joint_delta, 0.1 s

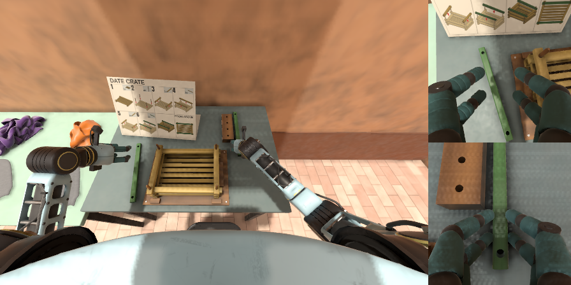R joints 13 19 -39 91 0 -62 132, 526 -131 828, 57 1 -82, 1 -100 0, 14, tips 19 -14 131, 19 15 131, -19 18 131, -19 -17 132. L joints -27 27 26 134 42 -79 85, 401 359 985, 57 -9 -82, -15 -99 0, 38, tips 19 27 131, 19 -27 131, -19 -27 131, -19 27 131. Torso joints 801. Base. Head 0 57. Camera 122 1 1487, 54 0 -84, 0 -100 0

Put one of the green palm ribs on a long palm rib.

R500500500497501503500496t500503499i500496498m500495498r500506497 L501500499499500500500501t500499500i500500500m500500500r500500500 B500500500
